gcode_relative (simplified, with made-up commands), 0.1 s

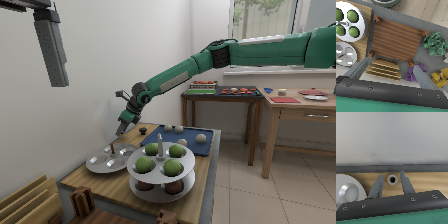R 842 -261 873, 57 5 -82, 7 -100 -1, 40. L 639 205 1152, 0 0 -100, 0 100 0, 110. Base. Camera 449 302 1164, 27 -91 -31, -96 -27 -5

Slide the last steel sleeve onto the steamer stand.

T1 G91 G1 X0.1 Y-0.2 Z-3.8
